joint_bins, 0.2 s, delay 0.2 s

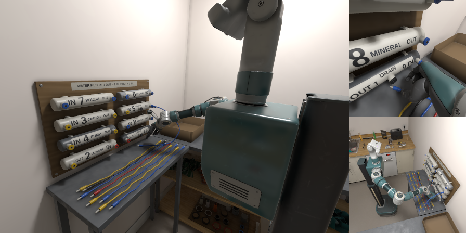R joints 83 51 -102 81 44 -44 116, 717 -280 79, 38 38 -84, 66 -75 -4, 12, tips 15 28 125, 15 66 126, 6 44 74, -9 40 66, -22 39 59. Torso joints 691. Base. Camera -34 412 505, 58 -77 -27, -79 -61 5

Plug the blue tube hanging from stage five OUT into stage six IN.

128 128 128 128 129 129 127 32 128 128 128 128 128 128 128 128 128 128 128 128 128 128 128 128 128 128 128
